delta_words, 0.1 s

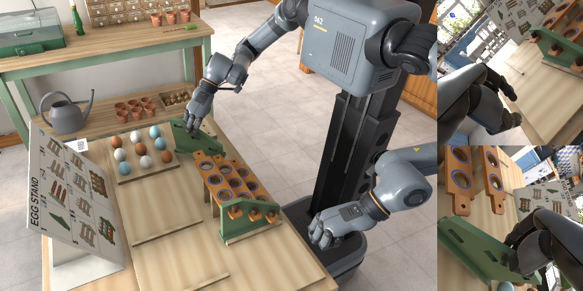R -94 652 889, -32 94 14, -37 1 -93, 8, tips 16 34 123, 25 58 125, 6 58 124, -13 42 57. L 231 658 446, -13 99 -3, 98 13 14, 10, tips 17 -27 123, 25 -64 125, 6 -44 75, -13 -40 66. Base. Camera 812, -1 63 77, 100 2 0

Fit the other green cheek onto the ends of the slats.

R right 10 up 1 near 3 ccw 9 close 8t505533484i498481492m500484492r500499501 L right 0 close 1t500500500i500499500m500500500r500500500 B500500500
